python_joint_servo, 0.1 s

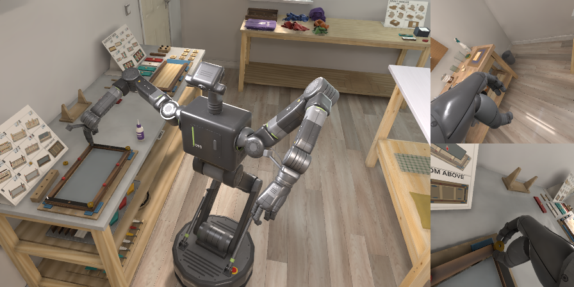R joints 57 110 -73 109 63 -89 123, 200 -661 62, 1 0 -100, -46 -89 0, 20, tips 15 27 125, 24 62 125, 6 63 125, -10 43 56, -22 42 51. L joints 22 147 -27 120 -20 37 146, 331 393 271, 0 0 -100, -95 30 0, 46, tips 15 -16 124, 24 -77 125, 6 -77 125, -10 -40 66, -22 -39 60. Torso joints 294. Base. Camera 1015 607 1119, -68 -40 -62, -52 85 1
right.servo_j([0.995, 1.926, -1.270, 1.900, 1.108, -1.559, 2.146])
right.gripper.move(0.020)
right.move_thumb(0.015, 0.027, 0.125)
right.move_index(0.024, 0.062, 0.125)
right.move_middle(0.006, 0.063, 0.125)
right.move_ring(-0.010, 0.043, 0.056)
right.move_little(-0.022, 0.042, 0.051)
left.servo_j([0.379, 2.560, -0.468, 2.090, -0.342, 0.649, 2.554])
left.gripper.move(0.046)
left.move_thumb(0.015, -0.016, 0.124)
left.move_index(0.024, -0.077, 0.125)
left.move_middle(0.006, -0.077, 0.125)
left.move_ring(-0.010, -0.040, 0.066)
left.move_little(-0.022, -0.039, 0.060)
torso.move(0.294)
base.move(0.000, 0.000, 0.000)

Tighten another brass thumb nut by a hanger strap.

right.servo_j([0.989, 2.006, -1.312, 1.971, 1.048, -1.383, 1.985])
right.gripper.move(0.022)
right.move_thumb(0.014, 0.027, 0.124)
right.move_index(0.023, 0.063, 0.125)
right.move_middle(0.006, 0.066, 0.125)
right.move_ring(-0.010, 0.044, 0.056)
right.move_little(-0.021, 0.041, 0.052)
left.servo_j([0.381, 2.560, -0.470, 2.090, -0.342, 0.650, 2.554])
left.move_index(0.024, -0.076, 0.125)
left.move_little(-0.021, -0.039, 0.059)
